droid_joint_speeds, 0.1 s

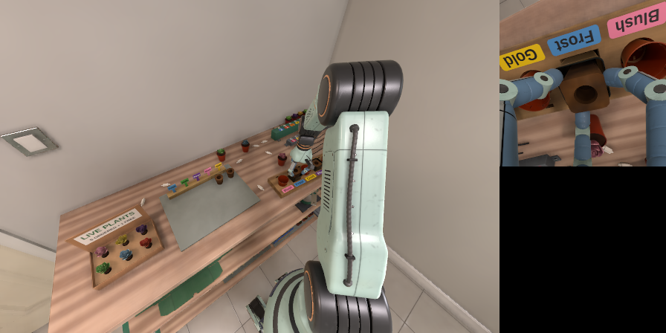R joints 40 30 102 7 43 -84, 372 -326 934, 0 0 -100, 77 63 0, 47, tips 0 -32 146, 28 15 146, -28 16 146. Torso joints 283. Base. Head -33 46. Camera 39 166 1535, 58 -38 -72, -55 -84 0

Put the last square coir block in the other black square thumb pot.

[0.00, 0.00, 0.00, 0.00, 0.00, 0.00, 0.66, 0.000, -0.021, 0.000, 0.020, 0.011, 0.000, -0.021, 0.020, 0.000, 0.000, 0.000, 0.000, 0.00, 0.00, 0.00]
